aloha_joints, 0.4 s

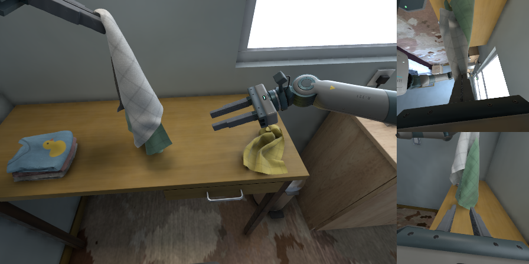R joints 75 58 -88 111 -38 37 -73, 545 -93 995, 0 93 -37, 100 -1 0, 43. L joints 102 59 -77 104 -36 63 -44, 548 148 1275, -1 -88 -47, 100 0 -1, 2. Torso joints 697. Base. Head -5 49. Camera 133 -6 1419, 65 -5 -75, -8 -100 0
[1.782, 1.021, -1.342, 1.815, -0.635, 1.108, -0.762, 0.02, 1.302, 1.004, -1.542, 1.936, -0.663, 0.646, -1.282, 0.33, 0.697, 0.000, 0.000, 0.000, -0.081, 0.851]

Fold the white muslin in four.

[1.782, 1.021, -1.342, 1.815, -0.635, 1.108, -0.762, 0.00, 1.302, 1.004, -1.542, 1.936, -0.663, 0.646, -1.281, 0.33, 0.697, 0.000, 0.000, 0.000, -0.082, 0.851]
